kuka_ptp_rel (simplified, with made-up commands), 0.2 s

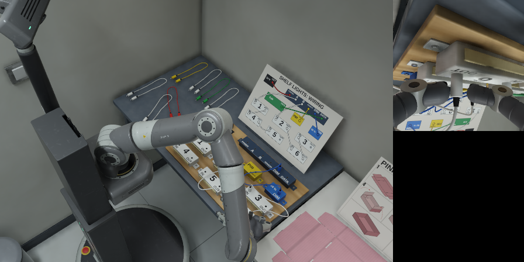R joints 43 59 -45 101 43 114 74, 364 -421 878, 65 42 -63, -53 85 2, 18, tips 0 -22 157, 30 119 161, 0 19 160, -30 116 163. Torso joints 752. Base. Camera -218 -824 2187, 40 51 -76, 78 -62 0

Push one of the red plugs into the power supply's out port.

PTP_REL {A1 0.21, A2 -0.59, A3 -0.17, A4 -0.08, A5 -0.74, A6 0.34, A7 0.13}
GRIP(21.6)
SET_thumb({thumb_x 0.0, thumb_y -2.4, thumb_z 1.3})
SET_index({index_x 0.0, index_y 0.9, index_z -0.9})
SET_middle({middle_x 0.0, middle_y 1.6, middle_z 1.0})
SET_ring({ring_x 0.0, ring_y 2.2, ring_z -1.8})
